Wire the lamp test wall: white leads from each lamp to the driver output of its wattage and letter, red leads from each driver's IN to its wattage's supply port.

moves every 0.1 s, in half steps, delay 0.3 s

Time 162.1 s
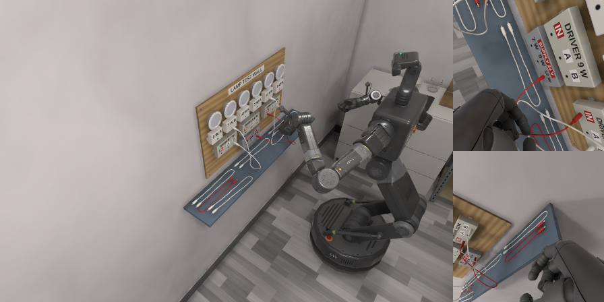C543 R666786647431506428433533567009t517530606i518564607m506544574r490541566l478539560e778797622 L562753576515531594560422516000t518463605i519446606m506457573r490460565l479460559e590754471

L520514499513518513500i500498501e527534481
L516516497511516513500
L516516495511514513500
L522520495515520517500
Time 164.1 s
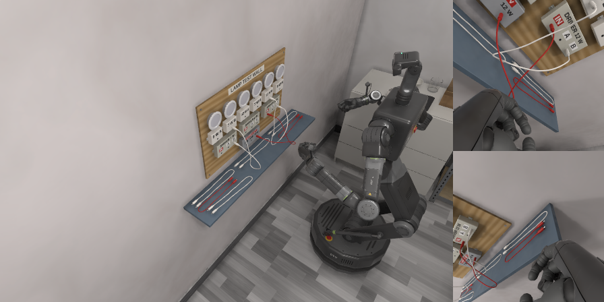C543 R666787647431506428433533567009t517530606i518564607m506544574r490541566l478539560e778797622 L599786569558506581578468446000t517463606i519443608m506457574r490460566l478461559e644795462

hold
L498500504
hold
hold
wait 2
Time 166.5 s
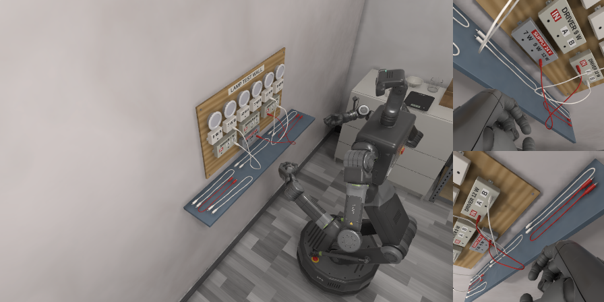C543 R635787609431506428433533567009t517530606i518564607m506544574r490541566l478539560e744797581 L568786531558506581578468446000t517463606i519443608m506457574r490460566l478461559e610795421

B500574500
B500575500
B500575499
B500575499
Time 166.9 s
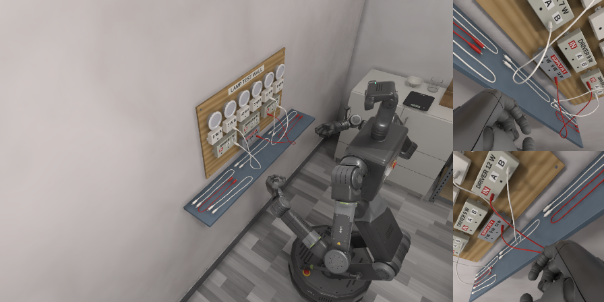C543 R614787584431506428433533567009t517530606i518564607m506544574r490541566l478539560e726797559 L547786507559506581578468446000t517463606i519443608m506457574r490460566l478461559e591795399

B499575499
B500573499
B500572499
B500571500
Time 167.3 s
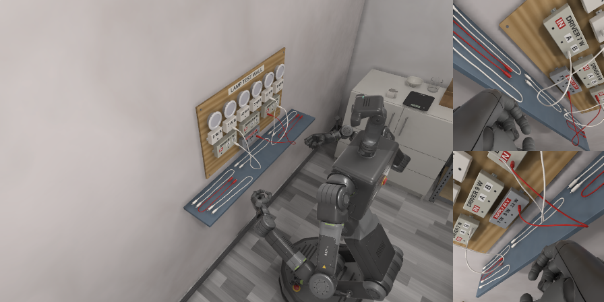C543 R594787561430506428433533567009t517530606i518564607m506544574r490541566l478539560e706797535 L527786483559506581578468446000t517463606i519443608m506457574r490460566l478461559e571795376

B499568500
B500565499
B500562499
B500559500
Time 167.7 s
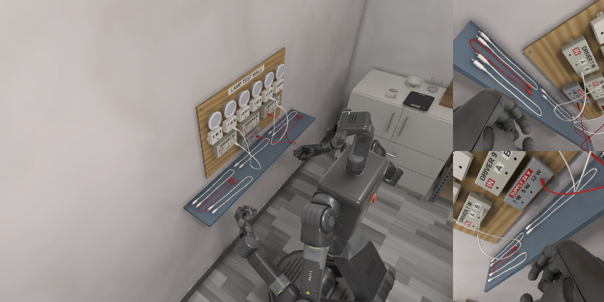C543 R575787538430506429434533567009t517530606i518564607m506544574r490541566l478539560e687797512 L508786460559506581578468446000t517463606i519443608m506457574r490460566l478461559e551795353

B500556500
B500552499
B500547499
B500542500
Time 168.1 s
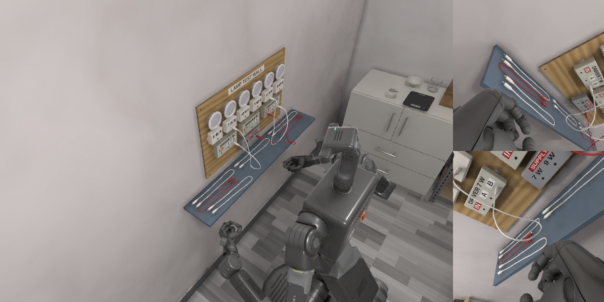C543 R560786520430506429434533567009t517530606i518564607m506544574r490541566l478539560e671797492 L493786443559506581577468446000t517463606i519443608m506457574r490460566l478461559e535795333

B500538500
B500533500
B500528500
B500522500
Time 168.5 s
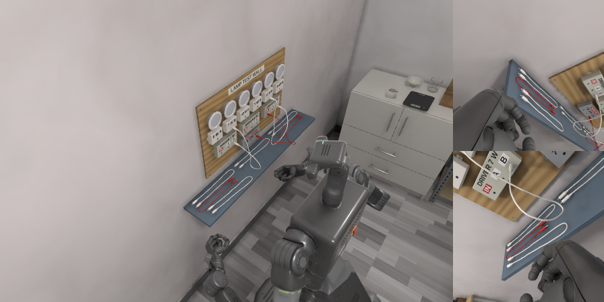C543 R546786503430506429434533568009t517530606i518564607m506544574r490541566l478539560e658797477 L479786425559506580577468446000t517463606i519443608m506457574r490460566l478461559e522795318

B500516500
B500512500
hold
hold
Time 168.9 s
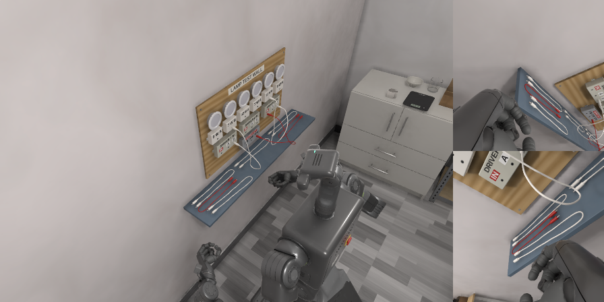C543 R538786494430506429434533568009t517530606i518564607m506544574r490541566l478539560e650797468 L471786416559506580577468446000t517463606i519443608m506457574r490460566l478461559e514795309

hold
hold
hold
hold
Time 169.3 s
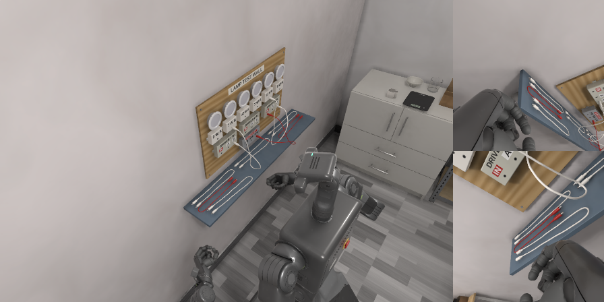C543 R536786491430506429434533568009t517530606i518564607m506544574r490541566l478539560e648797465 L469786414559506580577468446000t517463606i519443608m506457574r490460566l478461559e512795307

R491504522508496494500
R484508547517494489500
R474514581529488479500
R470518601535486474500
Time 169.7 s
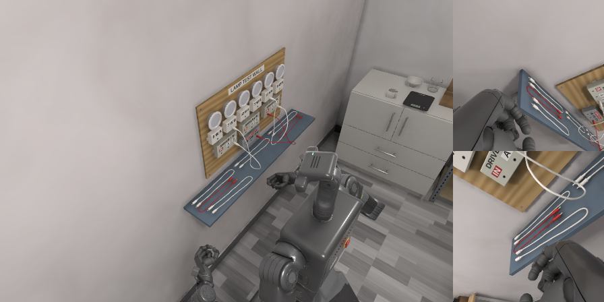C543 R536787492430506429434533567009t517530606i518564607m506544574r490541566l478539560e648797465 L469786414559506580577468446000t517463606i519443608m506457574r490460566l478461559e512795307

R465520617543484470500
R465522621543484470500
R463522620545484470500
R463522620545484470500
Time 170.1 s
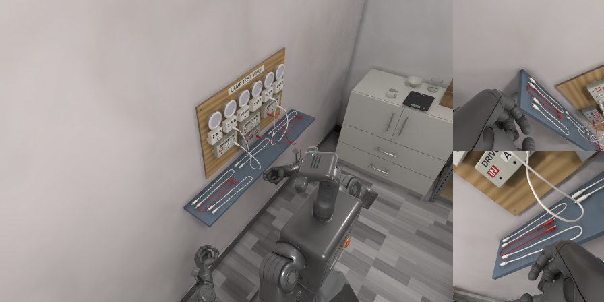C543 R533790504437525426432529568009t517530606i518564607m506544574r490541566l478539560e643793483 L469786414559506581577468446000t517463606i519443608m506457574r490460566l478461559e512795307

R461522618545484468500
R457526616545484468500
R451528608545484470500
R448532600543484472500
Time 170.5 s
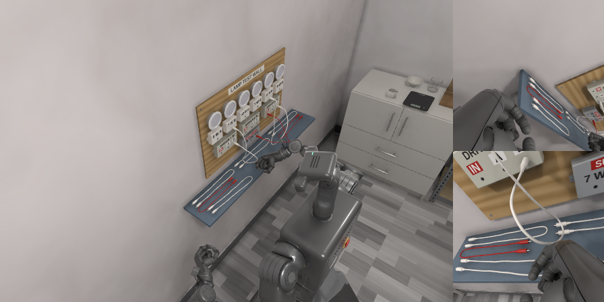C543 R526796527453557432430523567009t517530606i518564607m506544574r490541566l478539560e631783504 L469786414559506580577468446000t517463606i519443608m506457574r490460566l478461559e512795307

R452528580537486476500
R463524556529490481500
R479514529
hold
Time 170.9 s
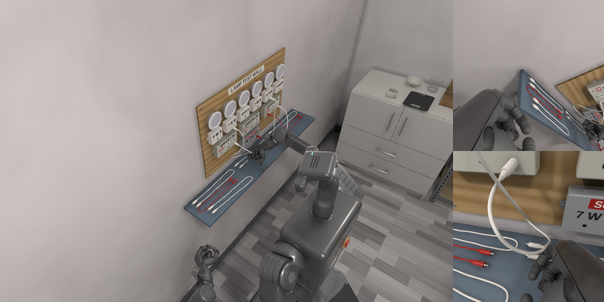C543 R519802550474582448426518565009t517530606i518564607m506544574r490541566l478539560e612777516 L469786414559506580577467446000t517463606i519443608m506457574r490460566l478461559e512795307

R496500500502500500500
R498498498
hold
hold
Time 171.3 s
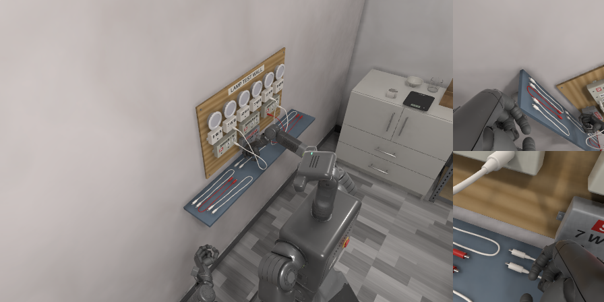C543 R514806558484589458425516564009t517530606i518564607m506544574r490541566l478539560e603775518 L469786414559506580577467446000t517463606i519443608m506457574r490460566l478461559e512795307

hold
hold
hold
hold
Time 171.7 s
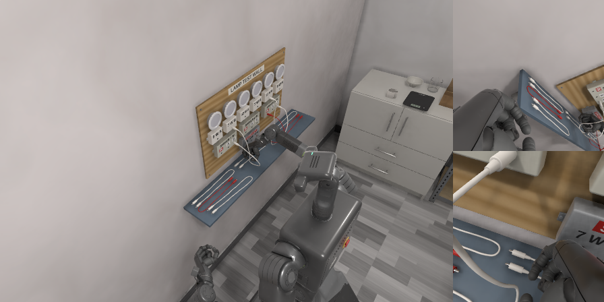C543 R514806558484590459425516564009t517530606i518564607m506544574r490541566l478539560e603775518 L469786414559506580577467446000t517463606i519443608m506457574r490460566l478461559e512795307

hold
hold
hold
hold
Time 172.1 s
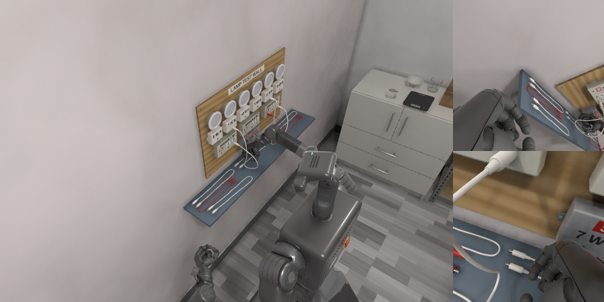C543 R514805558484590459425516564009t517530606i518564607m506544574r490541566l478539560e603776518 L469786414559506580577468446000t517463606i519443608m506457574r490460566l478461559e512795307

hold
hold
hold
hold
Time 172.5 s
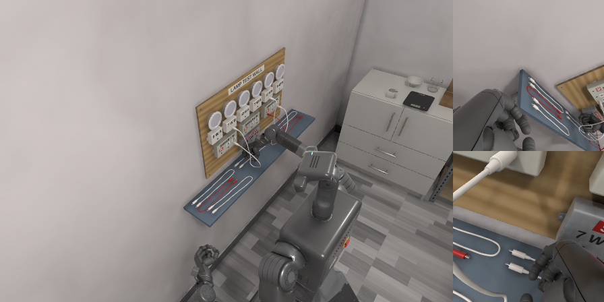C543 R514806558484590459425516564009t517530606i518564607m506544574r490541566l478539560e603776518 L469786414559506580577468446000t517463606i519443608m506457574r490460566l478461559e512795307

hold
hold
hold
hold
